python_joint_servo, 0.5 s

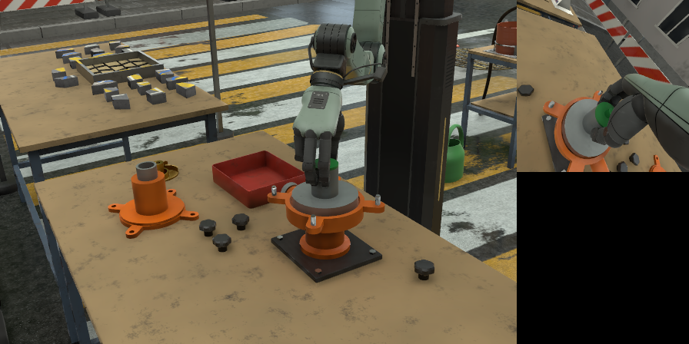R joints -22 16 101 -2 -80 4, 629 229 961, 0 0 -100, 95 30 0, 45, tips 20 23 148, 31 88 150, 8 87 150, -13 48 76. Torso joints 734. Base. Camera 1483 853 1440, -66 -62 -41, -67 74 -5
arm.servo_j([-0.377, 0.280, 1.766, -0.043, -1.400, 0.064])
arm.gripper.move(0.045)
arm.move_thumb(0.020, 0.023, 0.148)
arm.move_index(0.031, 0.088, 0.150)
arm.move_middle(0.008, 0.087, 0.150)
arm.move_ring(-0.013, 0.048, 0.076)
torso.move(0.734)
base.move(0.000, 0.000, 0.000)

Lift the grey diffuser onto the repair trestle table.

arm.servo_j([-0.369, 0.390, 1.891, -0.038, -1.633, 0.048])
arm.gripper.move(0.030)
arm.move_thumb(0.022, 0.055, 0.140)
arm.move_index(0.029, 0.072, 0.146)
arm.move_middle(0.007, 0.071, 0.145)
arm.move_ring(-0.013, 0.049, 0.070)
